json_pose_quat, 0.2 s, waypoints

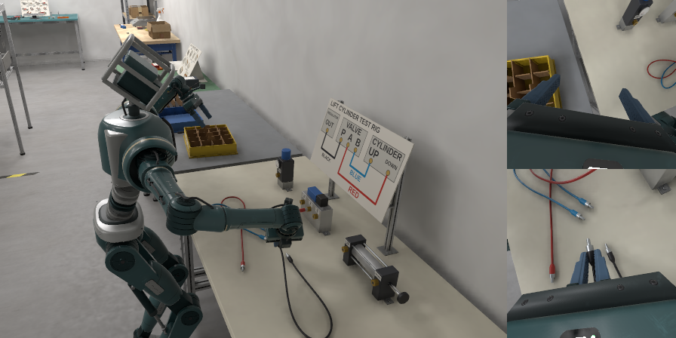R 403 -440 80, 12 56 -82, 98 -21 -1, 13. L 370 359 233, 52 -28 -80, -48 -88 -1, 110. Base. Camera -82 -1496 907, 31 84 -44, 94 -34 1
{"right": {"position": [0.403, -0.440, 0.080], "rotation": [0.192, -0.744, -0.597, -0.233], "gripper": 0.013}, "left": {"position": [0.370, 0.359, 0.233], "rotation": [0.075, 0.920, -0.238, 0.303], "gripper": 0.110}, "base": [0.000, 0.000, 0.000]}

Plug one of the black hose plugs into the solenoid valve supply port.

{"right": {"position": [0.399, -0.419, 0.109], "rotation": [0.171, -0.793, -0.530, -0.249], "gripper": 0.000}}
